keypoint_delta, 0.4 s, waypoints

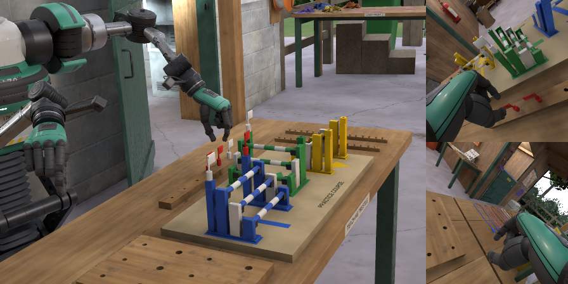R -303 373 969, 9 91 -41, 18 -42 -89, 12, tips 15 28 124, 15 66 125, 6 43 74, -10 40 66, -21 39 60. L -11 447 1482, 6 100 -4, -92 7 38, 8, tips 15 -30 124, 15 -64 126, 7 -43 74, -10 -40 66, -22 -39 59. Base. Camera 1345, -2 30 95, 100 6 0

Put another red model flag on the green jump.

R500500500501498496499502504t500500500i500500500m500500500r500500500l500500500 L499520500505500498497500502t500501500i500500500m500500500r500500500l500500500 B500500500
